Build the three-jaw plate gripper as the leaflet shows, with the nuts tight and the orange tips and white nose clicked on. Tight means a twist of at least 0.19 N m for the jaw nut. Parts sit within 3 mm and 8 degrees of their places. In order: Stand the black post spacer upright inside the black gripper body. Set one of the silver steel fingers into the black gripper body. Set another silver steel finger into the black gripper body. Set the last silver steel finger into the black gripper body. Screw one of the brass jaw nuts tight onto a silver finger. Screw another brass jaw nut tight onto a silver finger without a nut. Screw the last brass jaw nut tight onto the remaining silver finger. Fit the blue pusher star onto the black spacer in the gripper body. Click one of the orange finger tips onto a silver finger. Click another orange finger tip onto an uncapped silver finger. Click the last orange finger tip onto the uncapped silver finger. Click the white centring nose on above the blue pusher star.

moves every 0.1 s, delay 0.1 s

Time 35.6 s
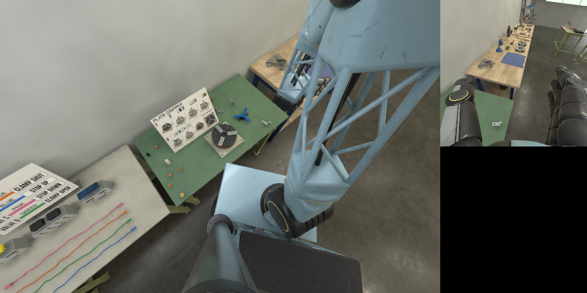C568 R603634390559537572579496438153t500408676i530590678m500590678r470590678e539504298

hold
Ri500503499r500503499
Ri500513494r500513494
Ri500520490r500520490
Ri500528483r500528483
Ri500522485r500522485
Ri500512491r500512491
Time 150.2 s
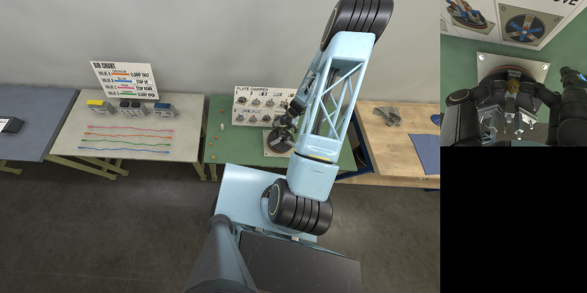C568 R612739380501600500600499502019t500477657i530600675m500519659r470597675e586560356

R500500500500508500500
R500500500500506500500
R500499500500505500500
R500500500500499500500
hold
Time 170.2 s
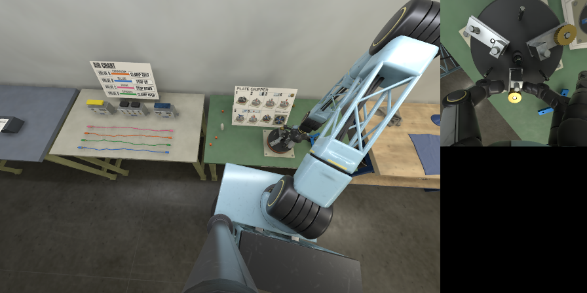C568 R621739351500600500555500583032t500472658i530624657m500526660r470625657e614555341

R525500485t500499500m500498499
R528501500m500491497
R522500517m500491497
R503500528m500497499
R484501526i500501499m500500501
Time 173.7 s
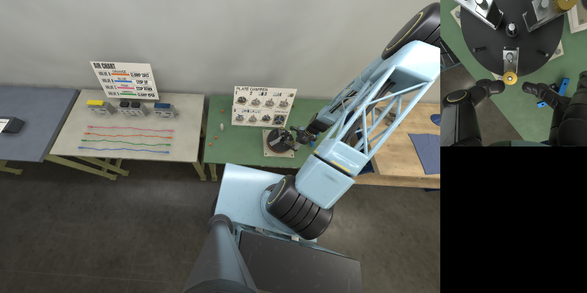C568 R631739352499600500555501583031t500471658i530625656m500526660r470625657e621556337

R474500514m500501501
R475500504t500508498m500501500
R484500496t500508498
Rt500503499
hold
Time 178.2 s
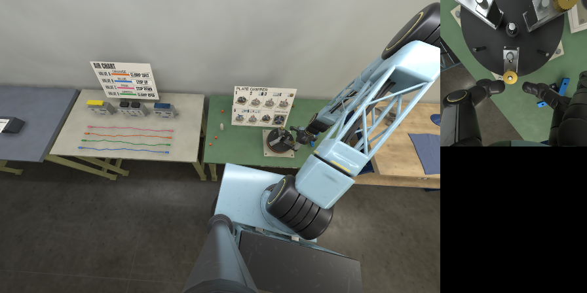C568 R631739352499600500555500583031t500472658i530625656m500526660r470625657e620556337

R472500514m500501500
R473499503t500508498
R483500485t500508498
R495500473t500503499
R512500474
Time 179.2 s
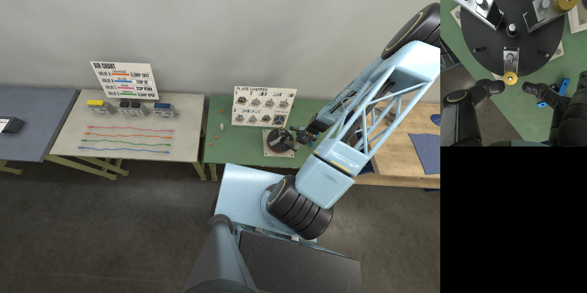C568 R631739352499600500555501583031t500471658i530625656m500525660r470625657e621556337

R473499514m500501501
R473500503t500508498
R483500485t500508498
R494500473t500503499
R512499475
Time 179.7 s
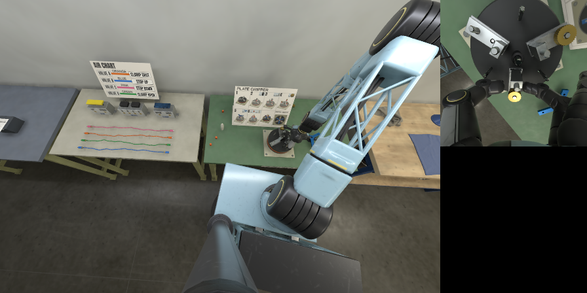C568 R621739351500600500555500583031t500472658i530625656m500526660r470625657e614555340

R525500484m500498499
R529501500t500499500m500491497
R522500517m500491497
R503500528m500497499
R484500526m500500501
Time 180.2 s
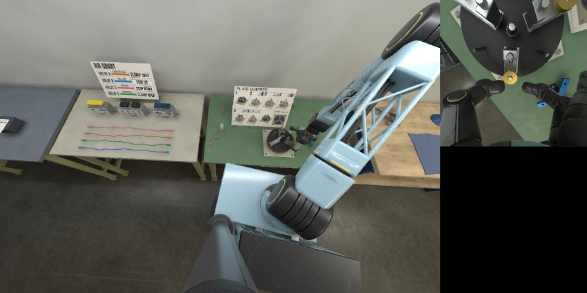C568 R631739352499600500555501583031t500471657i530625656m500526660r470625657e620556337

R473500514t500502500m500501500
R474500504501499499500t500508498m500501500
R492500492500494499500t500509498
R509499486500488500500t500503499
R514499489500484500500
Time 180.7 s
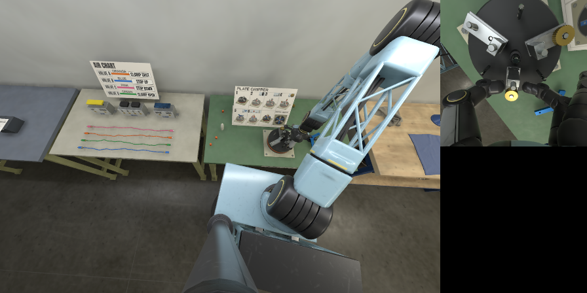C568 R624739353500600500550500587031t500472658i530625656m500526660r470625657e615555340

R506501496500484500500t500499500
R499501500500490500500
hold
R501499499
R501499500500500500500t500502500m500498500
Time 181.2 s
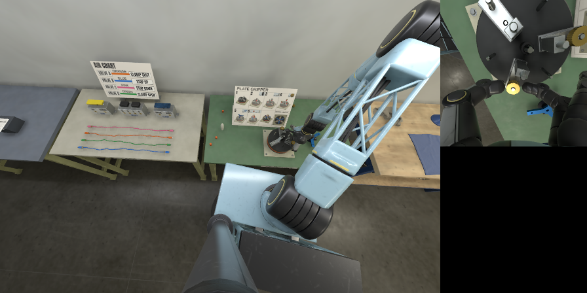C568 R626739352500600500534500594032t500471658i530625656m500526660r470625657e618556338

Rt500505500m500495500
R499500500
Rt500504500m500495500
Rt500498500m500495500
Rt500500499i500499501m500496498
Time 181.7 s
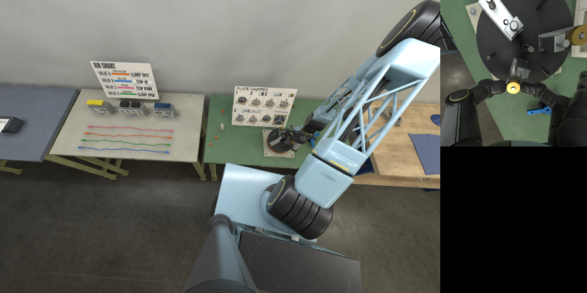C568 R625739352500600500534500594023t500475658i530625656m500522660r470625657e618555339

Rt500506496i500494505m500489494r500496503
Rt500512494i500493506m500482490r500493506
Rt500513494i500493506m500480489r500493506
Rt500514494i500492506m500479489r500492506
Ri500492506r500492506
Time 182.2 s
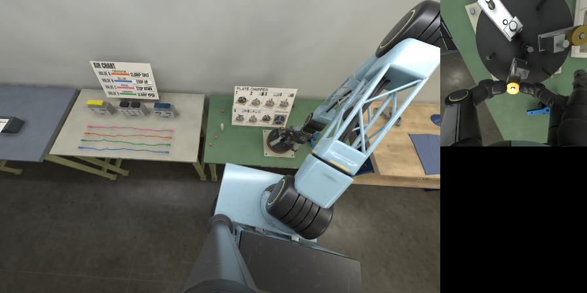C568 R625739352500600500534500594020t500476657i530618663m500519659r470618663e618556338

Ri500492506r500492506
Ri500492505r500492505
Ri500492505r500492505
Ri500492505r500493504
R500500500500501500500i500492505r500493504
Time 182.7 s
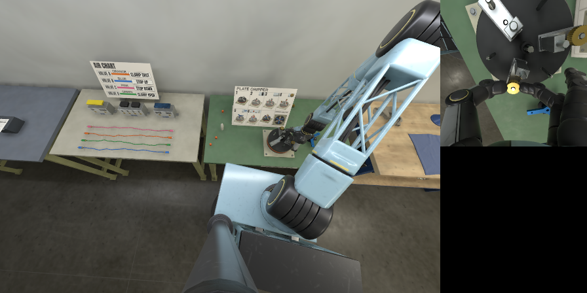C568 R625739352500600500534500594020t500477657i530606671m500519659r470606671e618555339

R500500500500504500500
R501500500500508500500i500497501r500495502
R501500500500511500500t500512494i500499500m500481490r500496502
R501500500500511500500t500511495i500499500m500482491r500496501
R500499500500511500500t500512494i500497501m500481490r500496502
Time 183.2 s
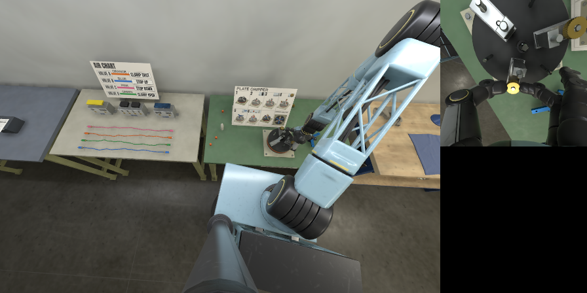C568 R626739352500600500545500589020t500477657i530599675m500519659r470598675e617556339

R500499500500511500500m500480490r500497501
R500500500500511500500i500497501
R500500500500511500500t500513494
R500500500500511501500m500480489
R500500500500511501500
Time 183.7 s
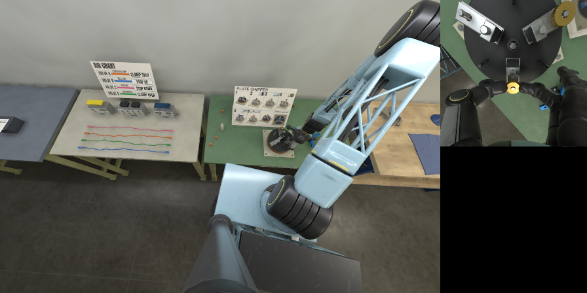C568 R626739352500600500561500579019t500477657i530595676m500519659r470594676e617555339

R501500500500511500500
R501500500500511500500
R500500500500509500500
R500500500500506500500
R500500501500504500500
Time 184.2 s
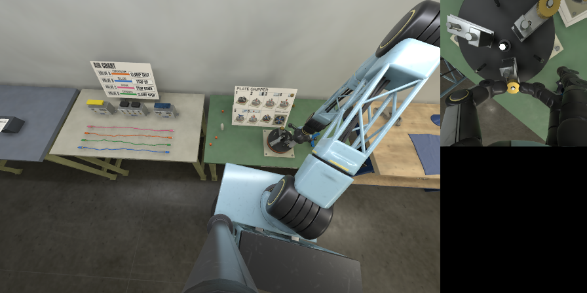C568 R626739352499600500574500568019t500477657i530595676m500519659r470594676e618556339

R500500501500504500500
R500500500500504500500
R501500500500504500500
R500500500500500500500
hold
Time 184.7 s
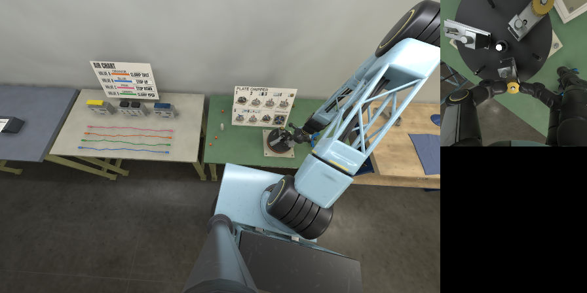C568 R626739352500600501577500564019t500477657i530595676m500519659r470594676e617555339

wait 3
Rt500511495m500483492
Rt500504498m500493497
Rt500499500m500499500
Rm500501500
Rt500499500
hold
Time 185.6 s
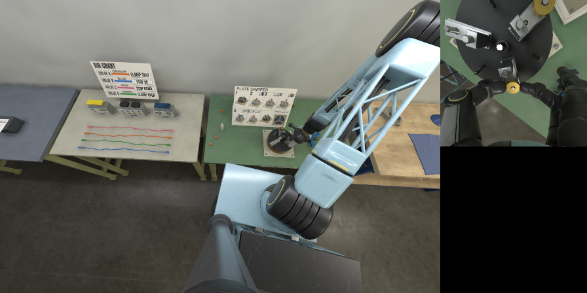C568 R626739352500600501576500565023t500475658i530595676m500521660r470594676e617555339

Rt500498500m500502500
Rt500494500i500509496m500506500r500509496
Rt500494501i500517491m500507500r500517491
Rt500496500i500517490m500505500r500517491
Rt500499500i500516489m500502500r500516489
Rt500501500i500514489r500514489
Ri500511492r500511491
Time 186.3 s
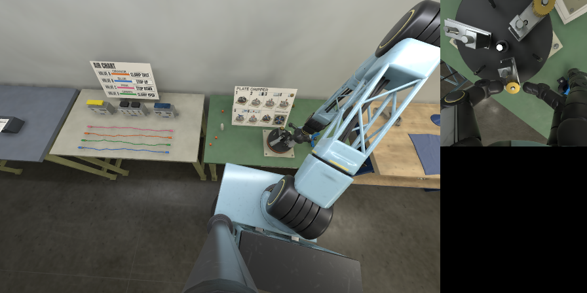C568 R626739352500600501576500565035t500469658i530613666m500527660r470612667e617555339

Ri500507494r500508494
hold
hold
R501489501i500503497
R504478503500502501500i500503497
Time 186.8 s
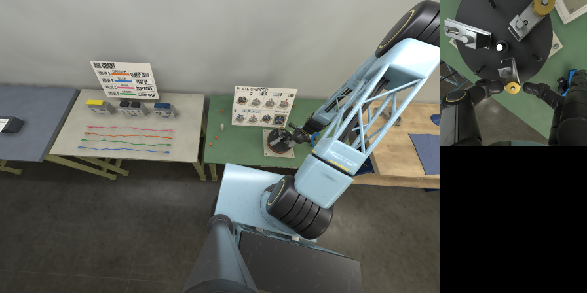C568 R626739352500600501576500565034t500470658i530620661m500527660r470625657e617555339

R517478514502511505500i500503497
R531487525503520509500
R541498535503526511500i500506495
R541505540503529512500t500498500i500507494m500502500e537523485
R535510545501530511500i500508493e527529498
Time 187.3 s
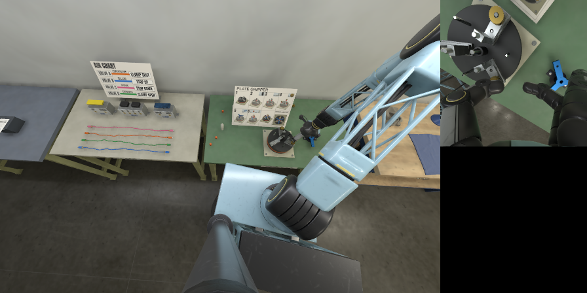C568 R636732361491599505589506545034t500470658i530618663m500527660r470624657e626552329

R532511547500529509500i500503497e516531508
R528512550498528507500
R523512551497528505500
R516512554496527503500
R513513555496527502500
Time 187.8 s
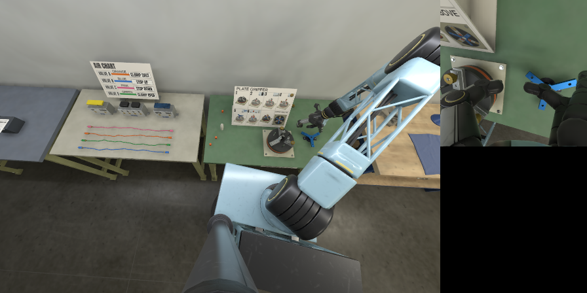C568 R652737385479597510598521495037t500469658i530624657m500529660r470624657e631568335

R509513556495526500500
R506513556495525498500
R501513557494523496500
R499513556494523495500
R496513557494522494500
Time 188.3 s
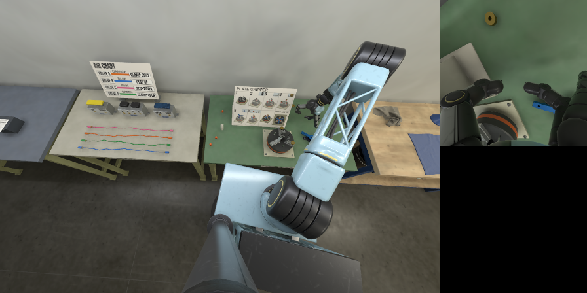C568 R657743413483598509584519450038t500469658i530625657m500529660r470624657e617587354

R494514556495521492500
R492515552495519492500
R492515546496517492500
R495517534497513494500
R496518523498509496500
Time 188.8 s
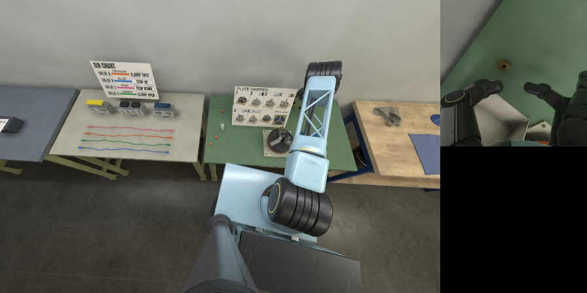C568 R655750440496600501562504421038t500469658i530625657m500529660r470624657e599613367

R499516511500504497500
R499512505
R500506500
hold
R501500500
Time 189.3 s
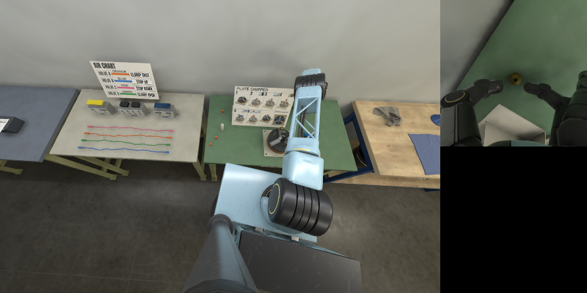C568 R654757447500600500555500417038t500469658i530625657m500529660r470624657e597627368

R500500500500500500500
hold
hold
R501500500
R503500501
R505501501
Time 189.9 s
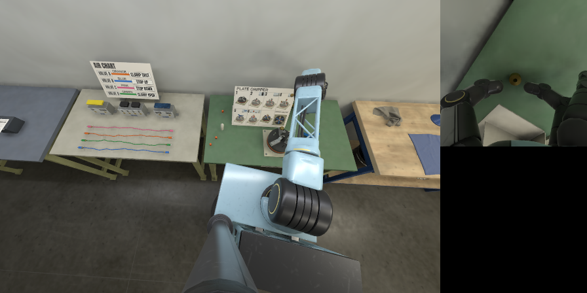C568 R654757447500600500555500417038t500469658i530625657m500529660r470624657e597627367

R505501501
R505502501
R503503501
R502505500
R500506500
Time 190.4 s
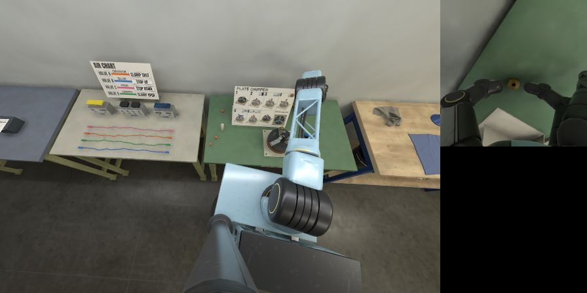C568 R656758448500600500555500417038t500469658i530625657m500529660r470624657e599630366

R500506500
R500506500
R500505499
R499504498
R498503498
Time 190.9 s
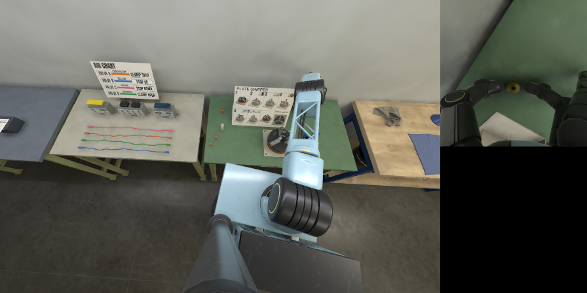C568 R656761447500600500555500417038t500469658i530625657m500529660r470624657e599633366

R498503499
R499504499
R499504498
R500500500
Rm500501501
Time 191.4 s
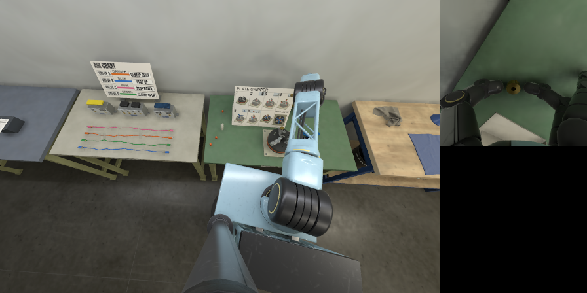C568 R656763447500600500555500417037t500469658i530625657m500529659r470624657e599633366

hold
R500500499
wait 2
Rt500502500m500499501
Rt500505500m500496500
Rt500505500m500495500
Rt500504500m500495500
